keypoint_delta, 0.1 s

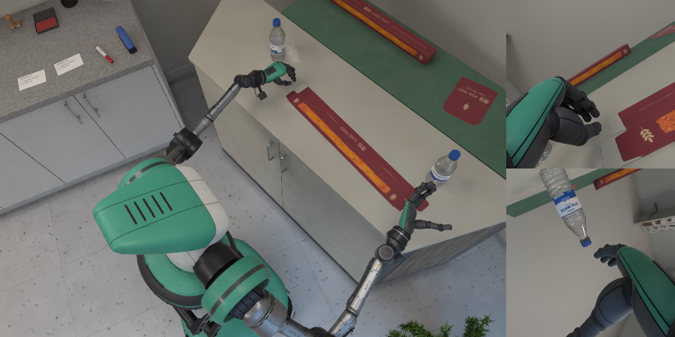R 461 1191 408, 91 -38 16, -6 24 97, 96, tips 15 -22 118, 21 115 119, 4 117 119, -13 117 116, -28 113 96. L 36 1358 1027, 55 82 16, -70 55 -46, 6, tips 15 -36 125, 21 -57 126, 4 -58 126, -12 -58 122, -28 -60 109. Base. Camera 1413, -8 90 42, 100 9 0

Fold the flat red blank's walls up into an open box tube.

R507481505518592472522544479t501500500m500500500l500501499 L500500500503498502497503498t500500500i500500500m500500500r500500500l500500500 B500500500
